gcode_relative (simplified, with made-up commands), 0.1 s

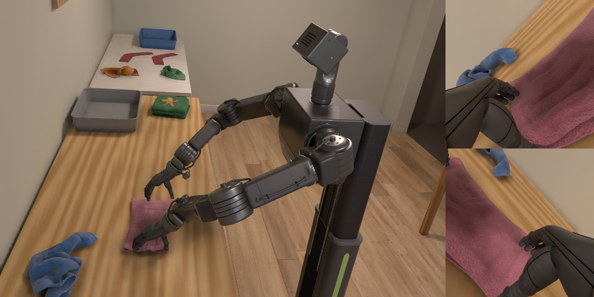R 522 -202 45, -3 0 -100, 100 7 -3, 78, tips 12 -6 104, 18 84 105, 3 85 105, -11 85 102, -23 84 88. L 551 45 15, 6 -1 -100, -100 6 -6, 81, tips 13 12 102, 18 -90 104, 4 -91 106, -10 -90 102, -24 -88 86. Base. Camera 551 1150 964, -16 -88 -46, -99 13 10

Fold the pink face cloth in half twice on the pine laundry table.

T1 G91 G1 X0.0 Y0.0 Z0.0 A0.0 B0.0 C0.0 S78.2
T2 G91 G1 X0.0 Y0.0 Z0.0 A0.0 B0.0 C0.0 S73.2
T2 M100 (thumb) 0.1 -1.3 0.2
T2 M100 (index) -0.1 0.9 0.7
